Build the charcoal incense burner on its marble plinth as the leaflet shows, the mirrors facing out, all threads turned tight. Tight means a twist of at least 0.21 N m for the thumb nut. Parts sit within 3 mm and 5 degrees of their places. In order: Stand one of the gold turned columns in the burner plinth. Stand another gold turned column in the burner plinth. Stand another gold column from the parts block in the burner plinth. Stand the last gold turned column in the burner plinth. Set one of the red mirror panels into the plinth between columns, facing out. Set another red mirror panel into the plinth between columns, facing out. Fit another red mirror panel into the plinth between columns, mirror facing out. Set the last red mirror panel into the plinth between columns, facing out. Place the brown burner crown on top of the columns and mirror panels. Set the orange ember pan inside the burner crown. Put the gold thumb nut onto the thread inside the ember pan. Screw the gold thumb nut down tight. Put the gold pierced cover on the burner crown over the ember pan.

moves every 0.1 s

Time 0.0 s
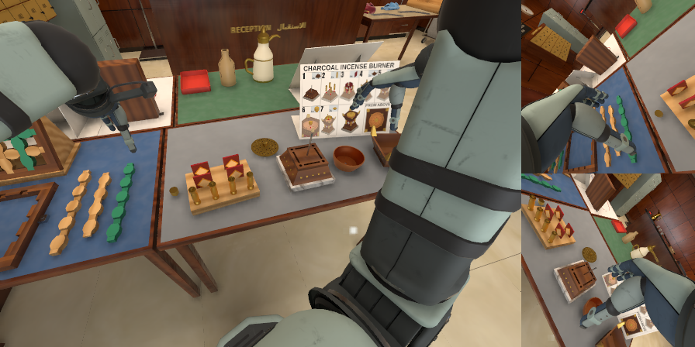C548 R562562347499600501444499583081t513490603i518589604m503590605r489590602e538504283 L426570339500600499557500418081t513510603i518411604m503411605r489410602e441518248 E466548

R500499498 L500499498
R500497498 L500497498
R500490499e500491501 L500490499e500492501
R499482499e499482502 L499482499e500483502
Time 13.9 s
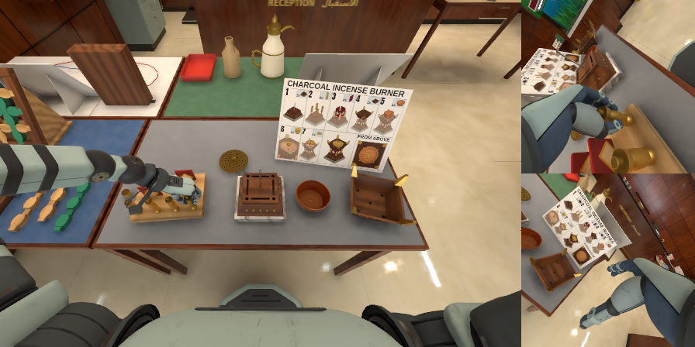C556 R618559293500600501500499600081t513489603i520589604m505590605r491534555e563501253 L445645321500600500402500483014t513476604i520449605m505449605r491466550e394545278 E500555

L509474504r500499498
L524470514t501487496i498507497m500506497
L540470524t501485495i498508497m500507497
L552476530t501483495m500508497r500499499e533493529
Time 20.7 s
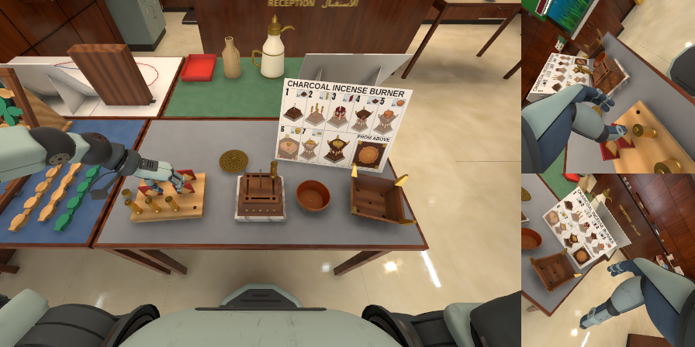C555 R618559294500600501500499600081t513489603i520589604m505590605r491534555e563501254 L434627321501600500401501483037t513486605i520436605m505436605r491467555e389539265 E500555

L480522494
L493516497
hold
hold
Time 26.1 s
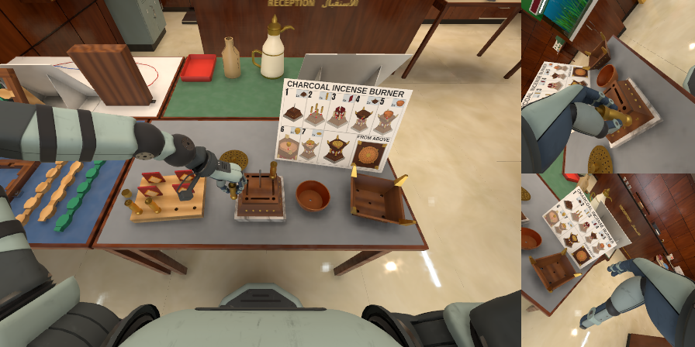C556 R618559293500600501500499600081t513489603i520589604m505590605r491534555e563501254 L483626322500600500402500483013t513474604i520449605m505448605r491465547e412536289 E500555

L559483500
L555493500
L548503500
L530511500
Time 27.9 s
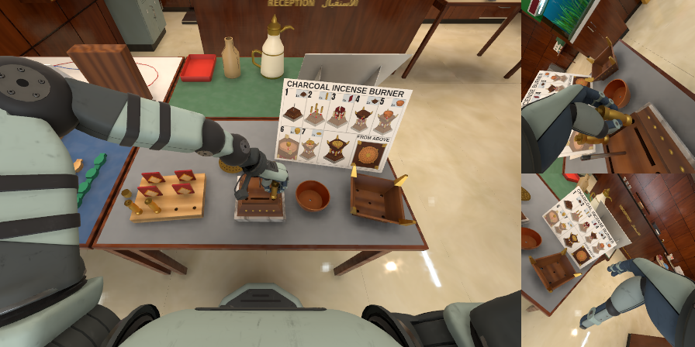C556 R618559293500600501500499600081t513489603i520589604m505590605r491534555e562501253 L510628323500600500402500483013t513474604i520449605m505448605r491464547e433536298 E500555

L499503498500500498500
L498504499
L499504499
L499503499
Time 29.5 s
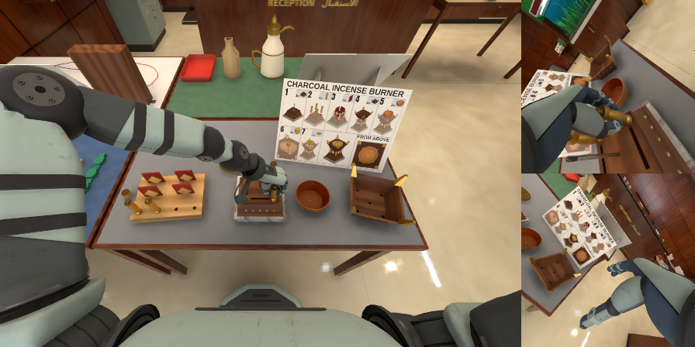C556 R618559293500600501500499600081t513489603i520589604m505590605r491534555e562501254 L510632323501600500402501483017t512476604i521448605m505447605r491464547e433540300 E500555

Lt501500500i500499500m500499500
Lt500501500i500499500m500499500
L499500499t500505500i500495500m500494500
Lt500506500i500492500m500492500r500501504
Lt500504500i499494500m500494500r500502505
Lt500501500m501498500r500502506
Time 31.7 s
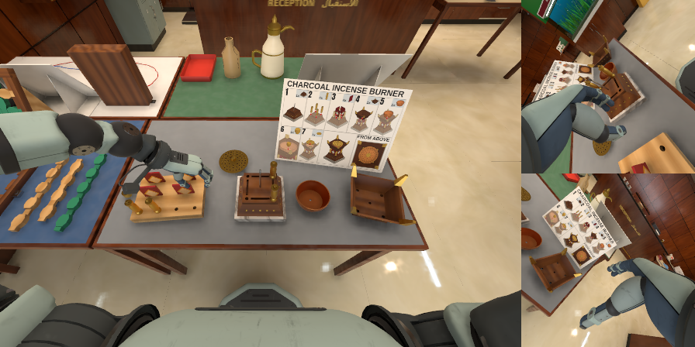C556 R618559293500600501500499600081t513489603i520589604m505590605r491534555e563501254 L454618320502600500402502483038t512486604i520435605m506435605r491466555e392536269 E500555

L434512497
L434512497
L438515497
L445520497
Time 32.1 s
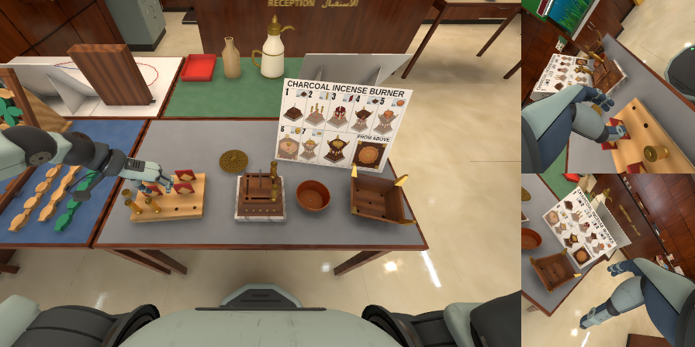C555 R618559294500600501500499600081t513489603i520589604m505590605r491534555e563501254 L427624319501600500401501483038t512486604i520435605m506435605r491466555e384541259 E500555

L460523498
L479521499
L493514500
L499506500
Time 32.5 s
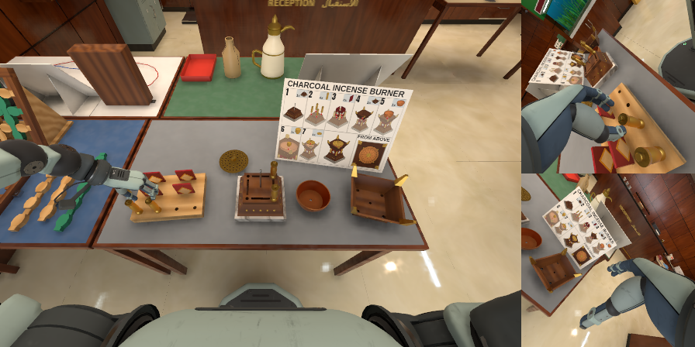C556 R618559294500600501500499600081t513489603i520589604m505590605r491534555e563501254 L416633318501600500401501483038t512486604i520435605m506435605r491466555e383545259 E500555

hold
hold
hold
hold
L501499499
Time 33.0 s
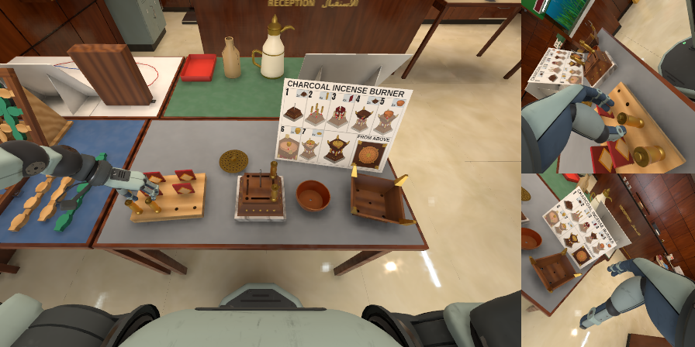C556 R618559294500600501500499600081t513489603i520589604m505590605r491534555e563501254 L416633319500600500401500483038t512486604i520435605m506435605r491466555e383545260 E500555

L502499499
hold
hold
hold
L501507499
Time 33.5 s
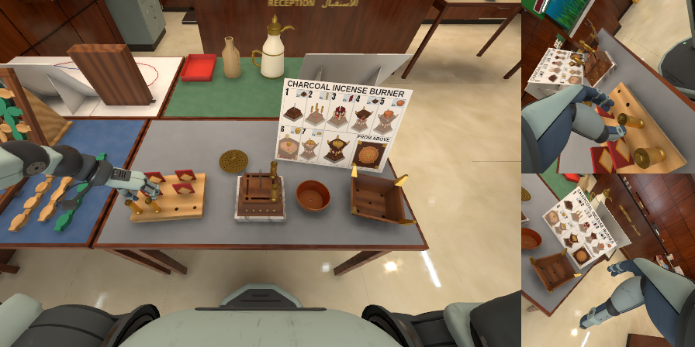C556 R618559294500600501500499600081t513489603i520589604m505590605r491534555e563501254 L416633319500600500401500483038t512486604i520435605m506435605r491466555e383545260 E500555

L501516499t500497500i500502500m500502500e498510506
L501524499i500501500m500501500
L500526500t501492499i500503499m500503499r500500499
L500522500t500498500i500502500m500502500r500500501
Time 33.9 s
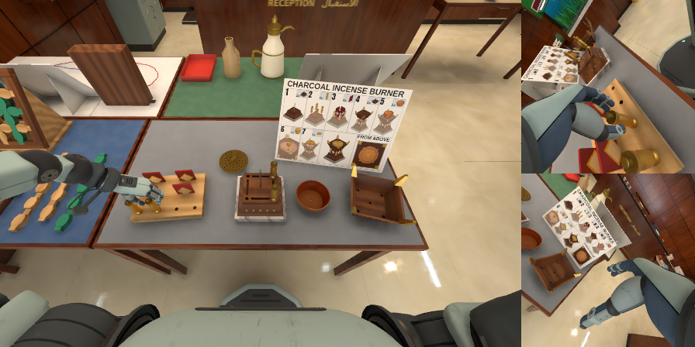C556 R618559294500600501500499600081t513489603i520589604m505590605r491534555e563501254 L416642319500600500401500483033t513483604i520437605m506437605r491466555e383549263 E500555

L501515499t500499500i500501500m500501500
L501507498t500494499i500504500m500504500r500500499
Lt500500501i500502500m500502500r501500500
Lt500497500
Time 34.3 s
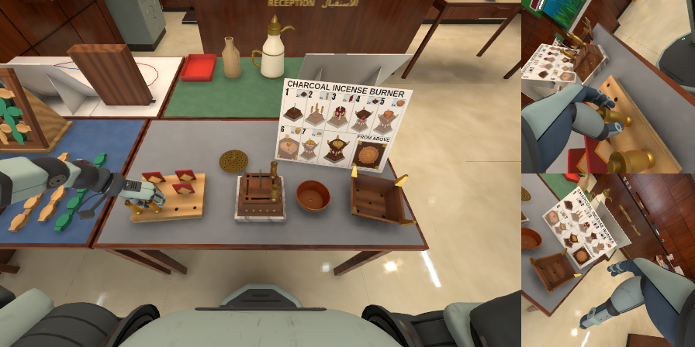C556 R618559294500600501500499600081t513489603i520589604m505590605r491534555e563501254 L416646318500600500402500483026t513478604i520440605m506440605r491466555e383551265 E500555

Lt500503500r500500501
Lt500501500i500501500m500501500
L500499500t500498500i500501500
Lt500493499i500502500m500503500r500500499
Lt500498500r500501500
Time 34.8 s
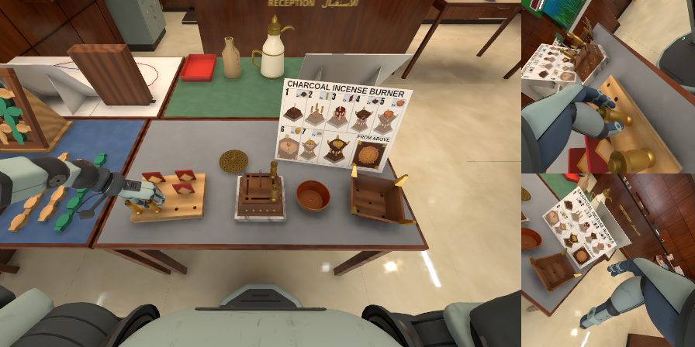C556 R618559294500600501500499600081t513489603i520589604m505590605r491534555e563501254 L416646319500600500402500483024t513478604i520441605m506441605r492466556e383551265 E500555

L500499499t500501500i500504500m500504500
Li500504500m500504500
Li500504500m500504500
Li500504500m500504500r500499500
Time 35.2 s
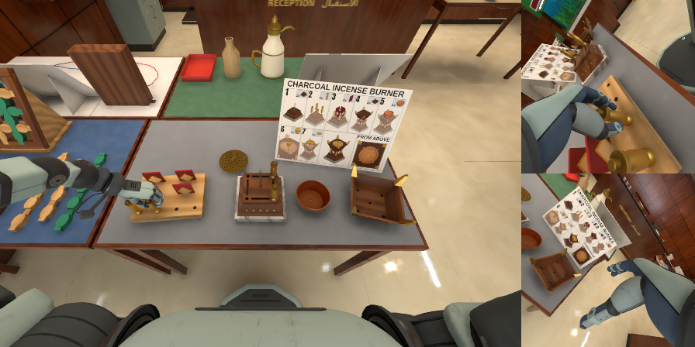C556 R618559294500600501500499600081t513489603i520589604m505590605r491534555e563501254 L416646319500600500402500483020t513479604i520446605m506446605r492467556e383551265 E500555

Li500504500m500504500
Li500504500m500505500
Li500504500m499500500
Li500505500m500499500
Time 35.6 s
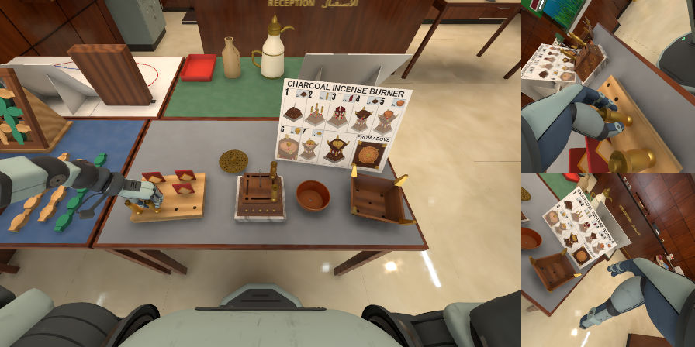C556 R618559294500600501500499600081t513489603i520589604m505590605r491534555e563501254 L416646319500600500402500483018t513480604i520450605m505449605r492466556e383551265 E500555

Lt500497500i500501500m500501500
Lt501491498i499503498m500505498r500500499
Lt501488498i499504498m500506498r500500497
Lt501491498
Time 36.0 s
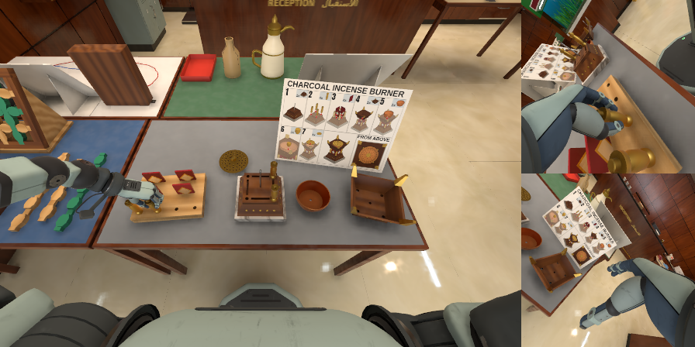C556 R618559294500600501500499600081t513489603i520589604m505590605r491534555e563501254 L416646319500600500402500483015t513477604i520450605m505450605r492466554e383551265 E500555

Lt501490498m500506498
Lt501489497i499506498m499507497r500500498
Lr500500498
Lr500500498
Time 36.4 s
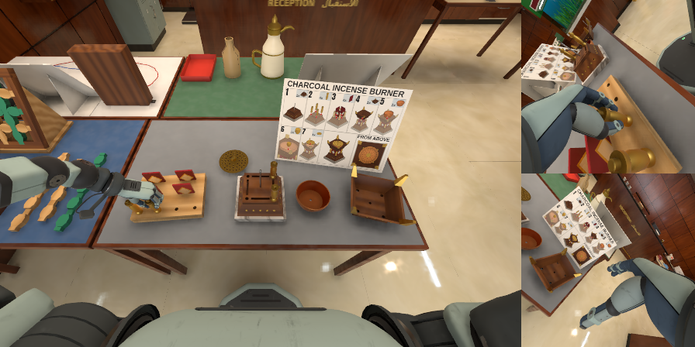C556 R618559294500600501500499600081t513489603i520589604m505590605r491534555e563501254 L416646319500600500402500483014t513477604i520450605m505450605r492466551e383551265 E500555

Lt500489497r500500498
hold
L500494499r500500498
L502489500
L511488503
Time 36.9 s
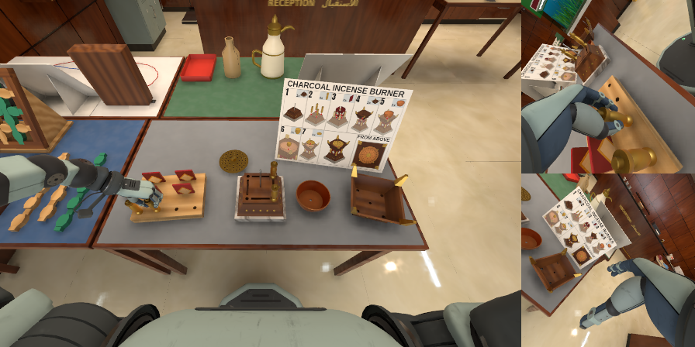C556 R618559294500600501500499600081t513489603i520589604m505590605r491534555e563501254 L416644319500600500402500483014t513477604i520451605m505450605r492466549e383550264 E500555

L523489506r500499498
L541486512t500488496
L556482518t500486496i499507498m500508497
L564481520t501484495i498507497m500508496r500499499e522491530
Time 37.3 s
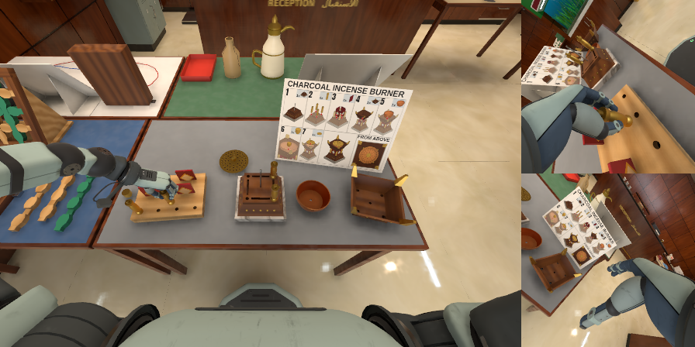C556 R618559294500600501500499600081t513489603i520589604m505590605r491534555e563501254 L432639324500600500402500483014t512477604i520451605m505450605r492465547e388547271 E500555

L565481520t501483495i498508497m500509496e526493532
L564480520t501482495i498509497m500510496
L564480520
L564480520
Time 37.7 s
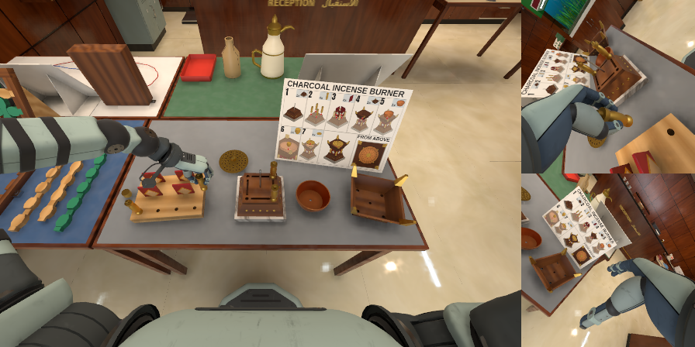C556 R618559293500600501500499600081t513489603i520589604m505590605r491534555e563501254 L458631333499600500402499483013t512476604i520451605m505450606r492464547e400543284 E500555

L563481519
L560485518500500499500
L553490516
L537499511
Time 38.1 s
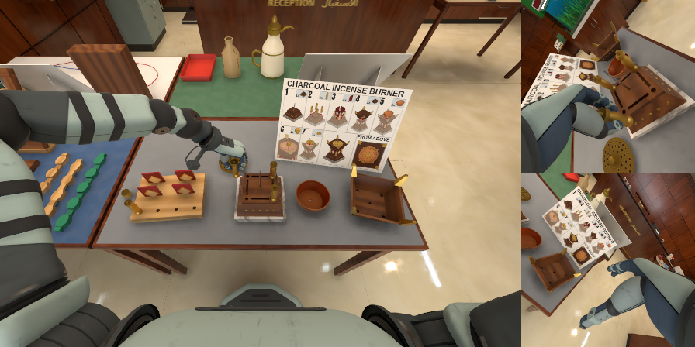C556 R618559293500600501500499600081t513489603i520589604m505590605r491534555e562501253 L481626341499600499402499483013t512477604i520451605m505450606r492464547e417541295 E500555

L521505506
L507505502e505509506
L500501500
L498499499
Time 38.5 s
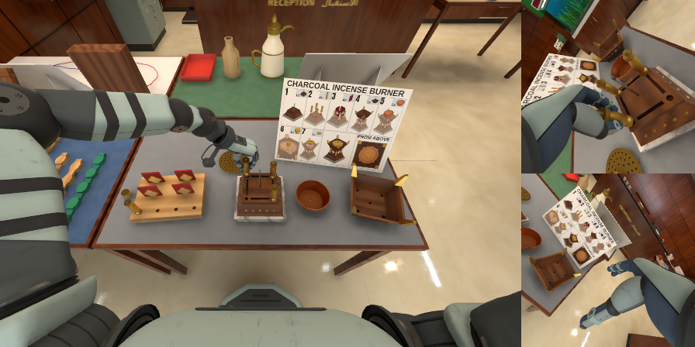C556 R618559293500600501500499600081t513489603i520589604m505590605r491534555e562501253 L489627343500600499402499483013t512477604i520451605m505450606r492464547e421543298 E500555

hold
hold
hold
hold
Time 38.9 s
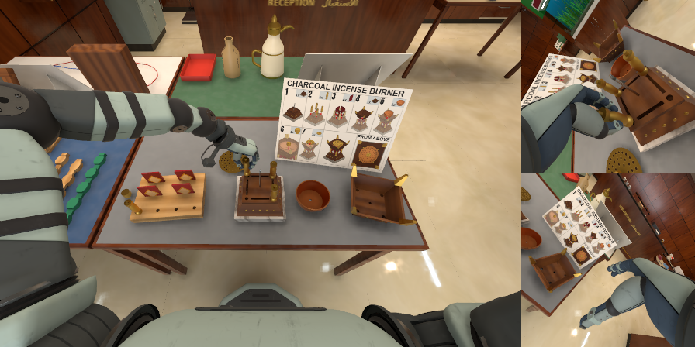C556 R618559293500600501500499600081t513489603i520589604m505590605r491534555e562501253 L489627344500600500402500483013t512477604i520451605m505450606r492464547e421543298 E500555

L498499499i499508497m499511495
hold
hold
hold
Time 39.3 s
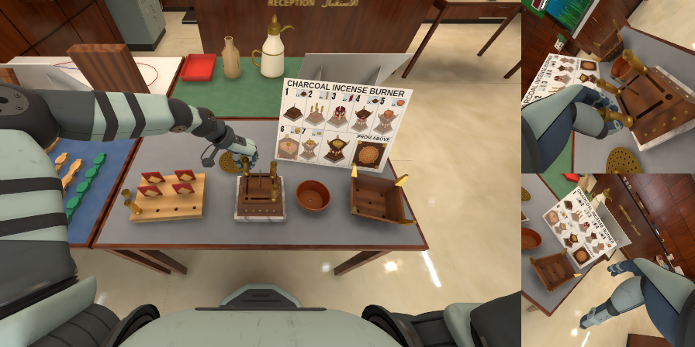C556 R618559293500600501500499600081t513489603i520589604m505590605r491534555e563501253 L489627344500600500402500483013t512476604i521452605m504450606r492464547e421543298 E500555

L500500499
L501502498502500500500
L502503498
L501503499
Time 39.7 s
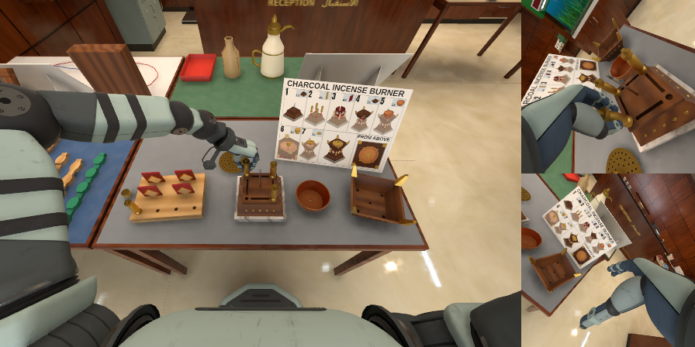C556 R618559293500600501500499600081t513489603i520589604m505590605r491534555e563501253 L489629343500600501402500483013t512476604i521452605m504450606r492464547e421543298 E500555

L500503499
L499503499
L499503499
L499503499
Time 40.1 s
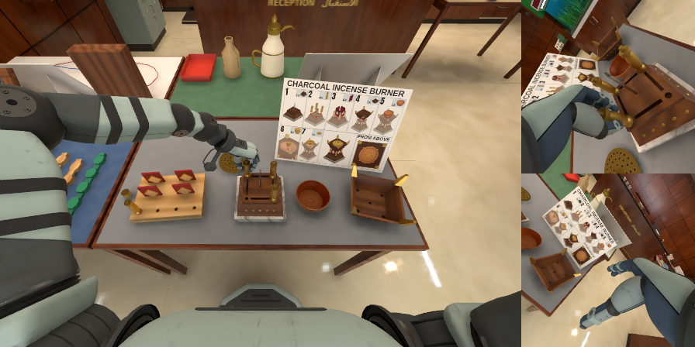C556 R618559293500600501500499600081t513489603i520589604m505590605r491534555e563501253 L489630343500600501402500483013t512476604i521452605m504450606r492464547e422544299 E500555

L500504499
L500504499
L499503499
hold
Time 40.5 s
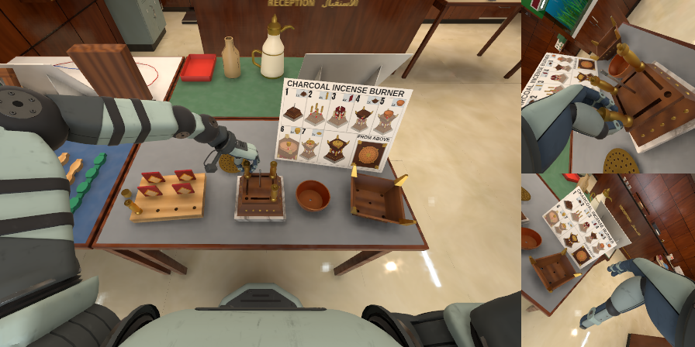C556 R618559293500600501500499600081t513489603i520589604m505590605r491534555e563501253 L490632344500600501402500483013t512476604i521452605m504451606r492464547e422545300 E500555

hold
hold
L499499499
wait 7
Lt501486496i498506498m500509496
Lt500495499i499502500m500503499
Lt500501500i500499500m500499500
hold
Lt500501500m500499500
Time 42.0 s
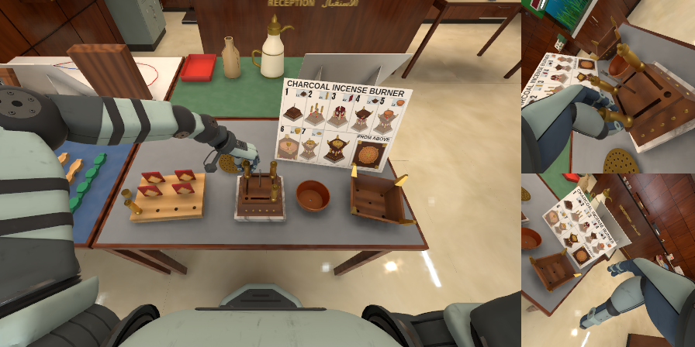C556 R618559293500600501500499600081t513489603i520589604m505590605r491534555e562501253 L489632344500600501402500483016t512478605i521450605m504449606r492464547e422545299 E500555

Li500499500
Lt500503500i500497500m500497500
Lt500506499i500490499m500491499r500501502
Lt500505500i500491500m501491499r500502505
Lt500502500m501494499r500502506
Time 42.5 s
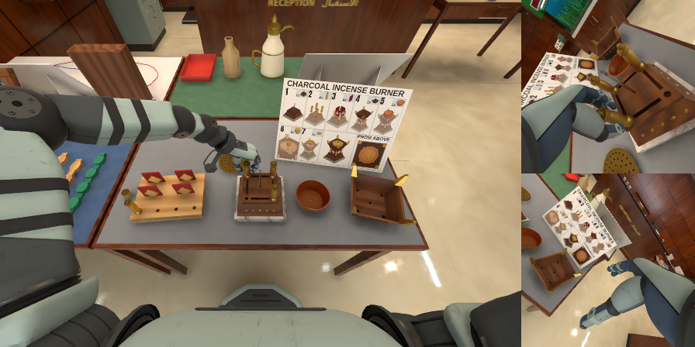C556 R618559293500600501500499600081t513489603i520589604m505590605r491534555e563501253 L489632344500600501402500483028t512483604i521443605m504442605r492465548e422545299 E500555

L500498499t500499500m501498500r500501505
L500489499t501498500i499500500r500500504
L499477499r500500503
L498459498
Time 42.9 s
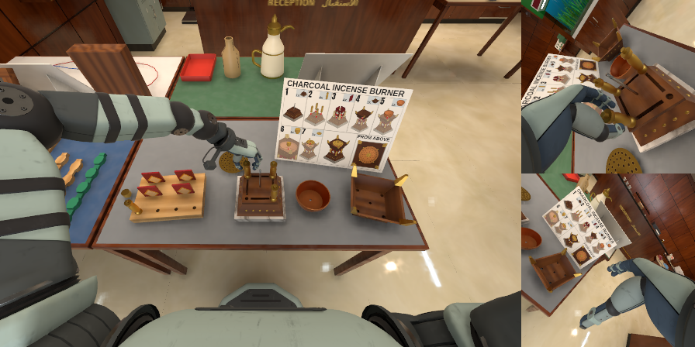C556 R618559293500600501500499600081t513489603i520589604m505590605r491534555e563501253 L489627343500600501402500483029t513482604i520440605m505440605r492466554e422543298 E500555

L494447497i500499500
L475456491
L454476486t500502500i500497500m500498500
L441495483e459499472
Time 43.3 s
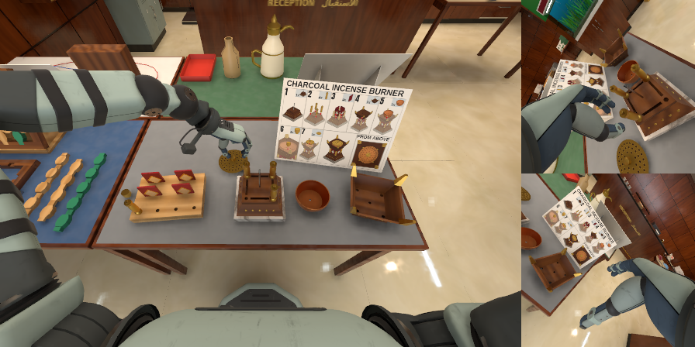C556 R618559293500600501500499600081t513489603i520589604m505590605r491534555e562501253 L479610341500600502402500483030t513482604i520439605m505440605r492466555e413533288 E500555

L437507482e459506472
L437512481t500503500i500497500m500497500e462508471
L437512481499500501500t500503500e466509470
L438511481
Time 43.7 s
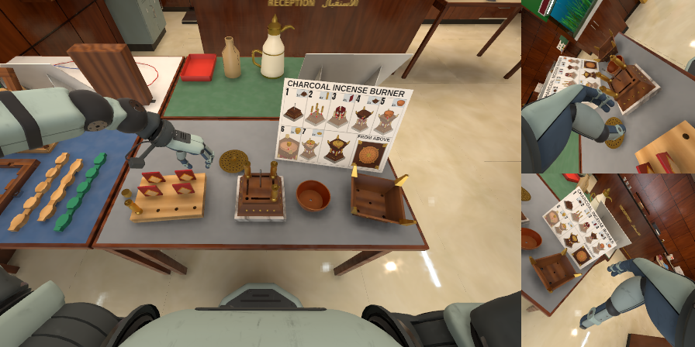C556 R618559293500600501500499600081t513489603i520589604m505590605r491534555e563501253 L454614333500600501402501483036t513485604i520436605m505436605r492466555e397536275 E500555

L438512481
L437512481
L437512481
L437512481499500501500
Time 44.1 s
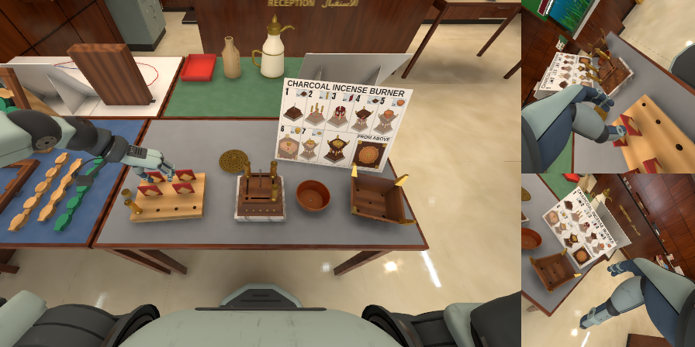C556 R618558294500600501500499600081t513489603i520589604m505590605r491534555e563501254 L427620325501600501401501483038t513486604i520435605m505436605r492466555e386541262 E500555

L439512481
L445517483
L454522486e493511495
L471522492
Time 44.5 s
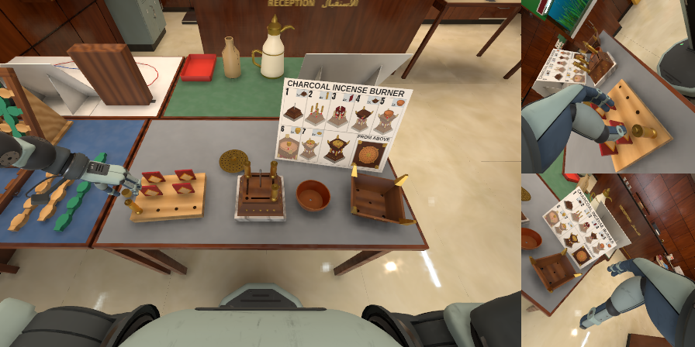C555 R618559294500600501500499600081t513489603i520589604m505590605r491534555e563501254 L404628318501600500401501483038t513486604i520435605m505436605r492466555e382544256 E500555

L488518496
L497510499
hold
hold
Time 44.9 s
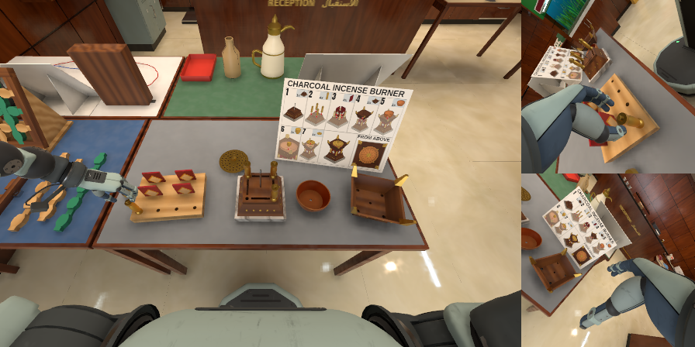C556 R618559294500600501500499600081t513489603i520589604m505590605r491534555e563501254 L401633317500600500401500483038t513486604i520435605m505436605r492466555e382547257 E500555

hold
L501499499
hold
L502499499
hold
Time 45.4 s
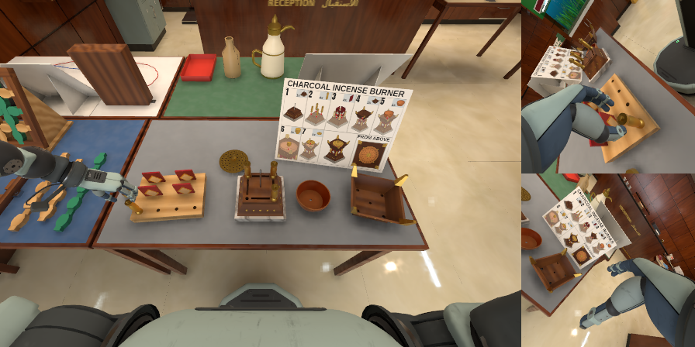C556 R618559294500600501500499600081t513489603i520589604m505590605r491534555e563501254 L401633317500600500401500483038t513486604i520435605m505436605r492466555e382547257 E500555

L502499499
hold
hold
hold
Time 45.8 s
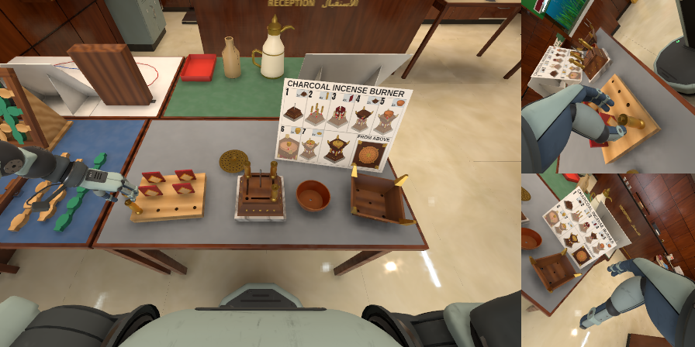C556 R618559294500600501500499600081t513489603i520589604m505590605r491534555e563501254 L401633317500600500401500483038t513486604i520435605m505436605r492466555e382547257 E500555

L500507499
L500516499t500498500i500501500m500502500
L501524499m500501500
L501527500t500492499i500503500m500503499r500500499
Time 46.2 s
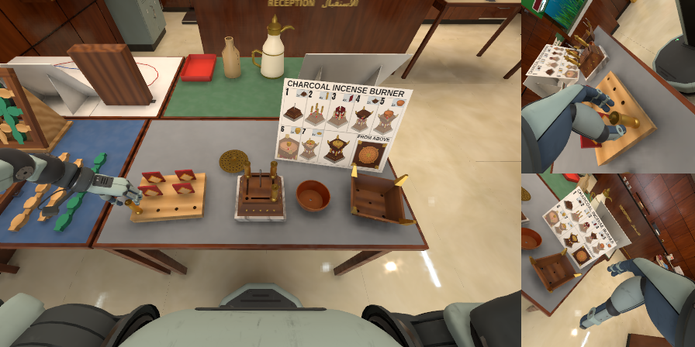C556 R618559294500600501500499600081t513489603i520589604m505590605r491534555e563501254 L402641317500600500401500483035t513484604i520436605m505437605r492466555e381549260 E500555

L500523500t500497500m500502500r500500501
L500515499t500499500i500501500m500501500
L501506499t500494499i500503499m500504499r500500499
L501501498t500501500i500501500m500501500r500499500
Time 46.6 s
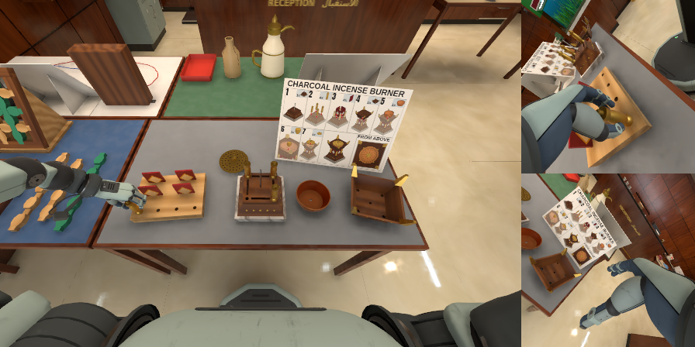C556 R618559294500600501500499600081t513489603i520589604m505590605r491534555e563501254 L401646317500600500401500483027t513479604i520439605m505440605r492466555e381553262 E500555

Lt500498500m500501500r500500499
Lt501493499i500504500m500503500r500500499
Lt501490498i500505499m500505499r500500498
L500499500t500501500i500502500m500502500r500500501
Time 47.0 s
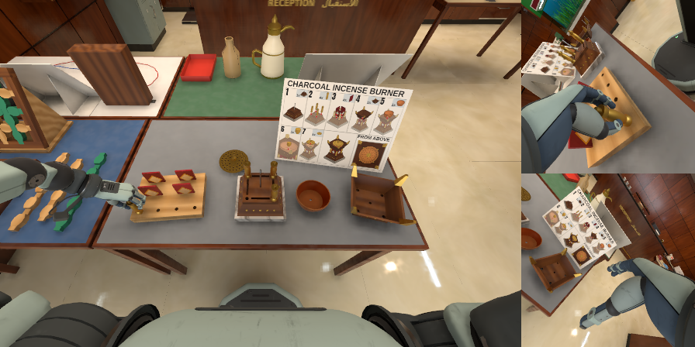C556 R618559294500600501500499600081t513489603i520589604m505590605r491534555e563501254 L401646317500600500402500483018t513474603i520443604m505443604r492466554e381553262 E500555

Lt500502500i500499500m500499500r500500501
L500499499t500497500i500501500m500501500r500501500
Lt501487497i499506499m500506499r500500497
Lt501483495i499508498m500508497
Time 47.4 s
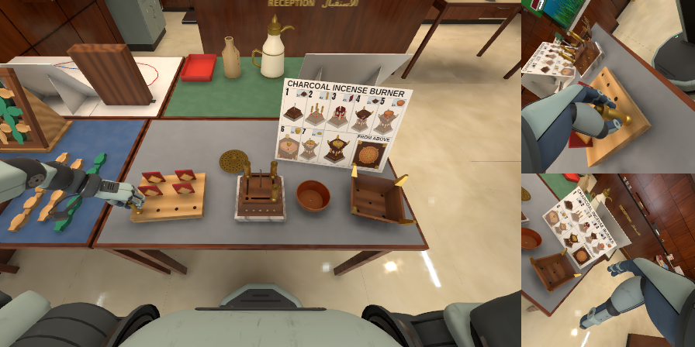C556 R618559294500600501500499600081t513489603i520589604m505590605r491534555e563501254 L401646317500600500402500483015t513472603i519444604m505444604r492466553e381553262 E500555

Li499507499m500507498
Lt501487496i499507499m500508498r500500498
Lr500500498
Li499507498r500500498
Lt501486495i499508498m500508497r500500498
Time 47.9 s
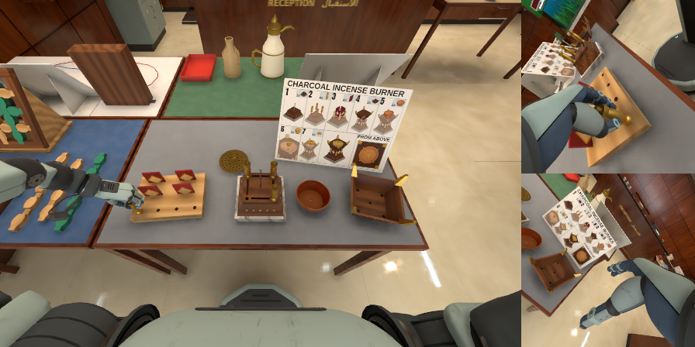C556 R618559294500600501500499600081t513489603i520589604m505590605r491534555e563501254 L401646317500600500402500483014t514472603i519445605m505445605r492466551e381553262 E500555

hold
Li499507498r500499498
L500499499
L500494499
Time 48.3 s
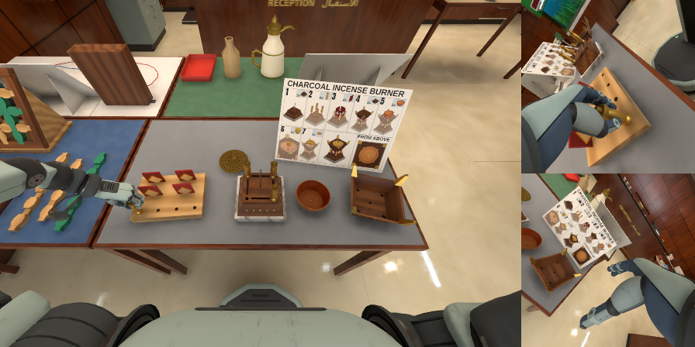C556 R618559294500600501500499600081t513489603i520589604m505590605r491534555e563501254 L401646317500600500402500483014t514472603i519446605m506446605r492465548e381553262 E500555

L502490499
L512488500r500499499
L524490500
L542487502e501497500
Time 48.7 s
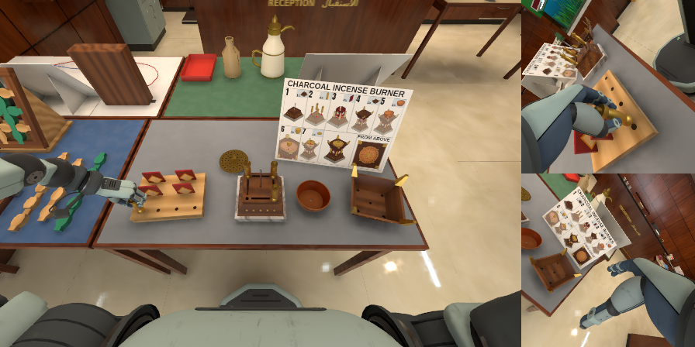C556 R618559294500600501500499600081t513489603i520589604m505590605r491534555e563501254 L406643318500600500401500483014t513472603i519446605m506446605r492464547e382551261 E500555

L556485503
L563483503
L565483502
L566483502
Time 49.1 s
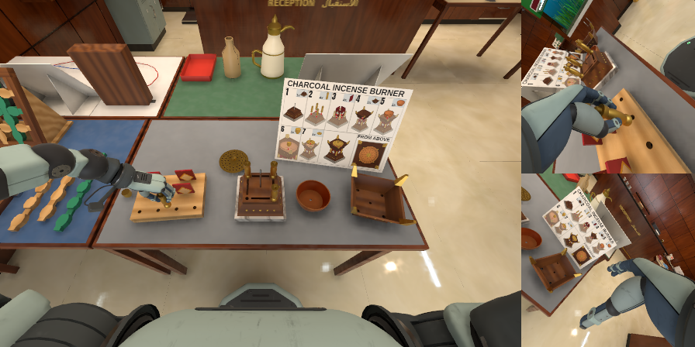C556 R618559294500600501500499600081t513489603i520589604m505590605r491534555e563501254 L427637319499600500402499483014t513472603i519446605m506446605r492464547e384547265 E500555

L566483503500500499500
L565484503
L565484502
L566483502e531489531
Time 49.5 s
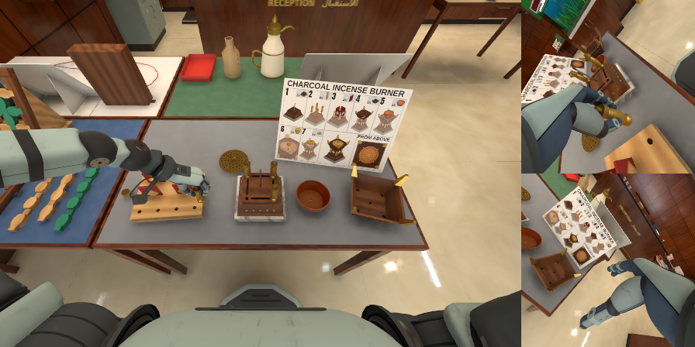C556 R618559294500600501500499600081t513489603i520589604m505590605r491534555e563501253 L458630321499600499402499483014t513472603i519446605m506446605r492464547e395541277 E500555

L565484502
L561488502
L554493502
L538500501
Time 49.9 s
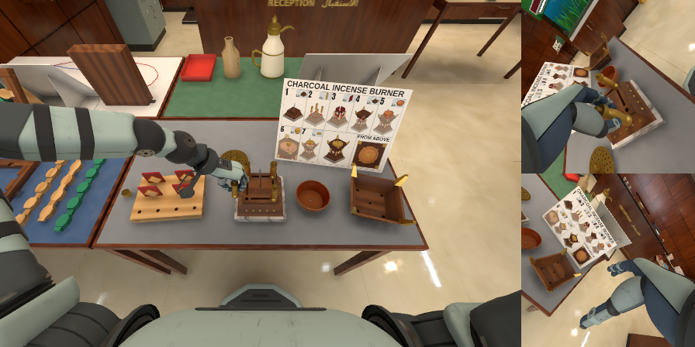C556 R618559293500600501500499600081t513489603i520589604m505590605r491534555e563501254 L481626322499600499402499483014t514472603i519446605m506446605r492464547e410537289 E500555

L521506500
L507505500
hold
L498499499501501499500
